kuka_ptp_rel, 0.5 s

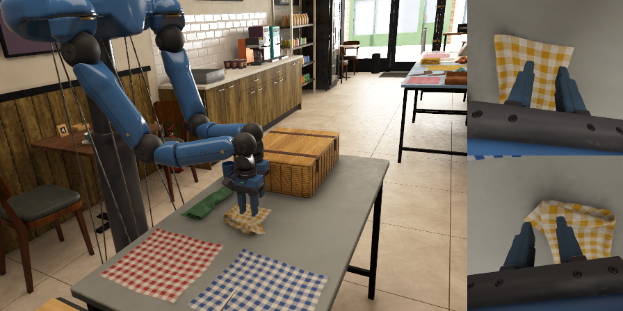R joints -16 23 77 0 -99 -74, 557 -82 885, 0 0 -100, -100 1 0, 32. L joints -20 16 85 0 -100 -71, 513 62 875, 1 0 -100, 100 -1 1, 31. Torso joints 748. Base. Camera 1058 -974 1451, -49 80 -34, 87 49 -7

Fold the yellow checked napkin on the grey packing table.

R: PTP_REL {A1 -0.03, A2 8.29, A3 -19.41, A4 0.31, A5 10.53, A6 0.07}
L: PTP_REL {A1 1.43, A2 3.21, A3 -9.40, A4 0.19, A5 5.71, A6 -1.49}
